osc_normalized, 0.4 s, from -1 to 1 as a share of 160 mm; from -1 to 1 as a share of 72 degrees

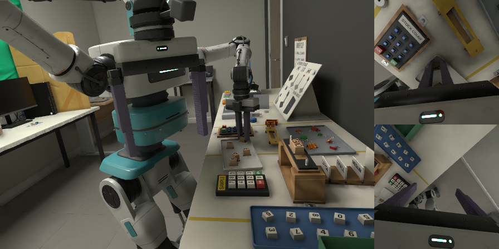R 385 -331 240, 0 -1 -100, -48 -88 1, 128. L 305 240 25, 0 0 -100, 98 -20 0, 21. Base. Camera 639 -630 378, -55 78 -29, 83 54 -12

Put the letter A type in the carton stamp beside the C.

[0.000, 0.000, 0.000, 0.000, 0.000, 0.000, -1.00, 0.021, -0.015, 0.293, -0.001, 0.000, -0.014, 0.78, 0.000, 0.000, 0.000]
